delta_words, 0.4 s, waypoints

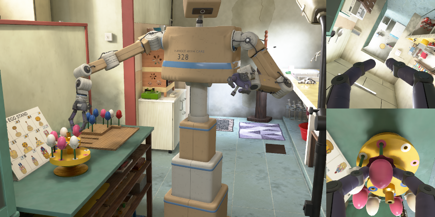R -452 494 1664, -14 95 -26, 88 0 -48, 33, tips 0 -25 146, 0 25 146. L 295 224 1318, -37 14 -92, 81 52 -25, 16, tips 0 16 146, 0 -16 147. Base. Camera 691, 0 23 97, 100 1 0

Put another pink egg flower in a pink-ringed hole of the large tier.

R down 10 tipnear 1 close 14t500506498i500492498 L right 0t500500500i500500500
